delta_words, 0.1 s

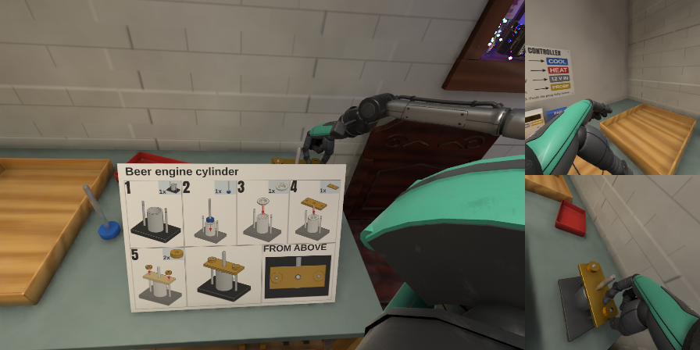R 173 412 544, 1 100 -1, -66 1 75, 3, tips 0 33 124, 30 59 125, 7 43 72, -10 40 64, -22 40 58. L -479 351 85, -9 67 73, 87 41 -27, 96, tips 15 12 123, 21 -106 124, 4 -106 125, -13 -107 122, -28 -104 102. Base. Head -41 37. Camera 555, 4 65 75, 100 -6 0

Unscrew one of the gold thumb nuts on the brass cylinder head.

R right 0 open 5t500496500i500506500m500500499r500500499l500500500 L right 0 B500500500
